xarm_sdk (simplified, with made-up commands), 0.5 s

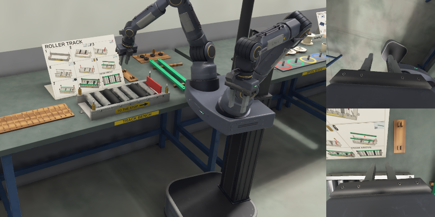R 418 -447 158, 7 -30 -95, -97 -23 0, 28. L 268 447 332, 0 -1 -100, 34 -94 0, 43. Base. Camera 1012 1426 981, -36 -79 -49, -92 38 6
right.set_servo_cartesian([418.0, -447.0, 157.9, -179.7, -17.8, -77.0])
right.set_gripper_position(215)
left.set_servo_cartesian([267.8, 447.5, 331.8, 179.7, 0.2, 20.2])
left.set_gripper_position(334)
base.move(0.0, 0.0, 0.0)

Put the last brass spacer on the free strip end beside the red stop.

right.set_servo_cartesian([337.8, -540.7, 148.2, -179.9, -18.0, -77.8])
left.set_servo_cartesian([267.8, 447.2, 331.9, 179.7, 0.2, 20.2])
base.move(0.0, -0.1, 0.0)
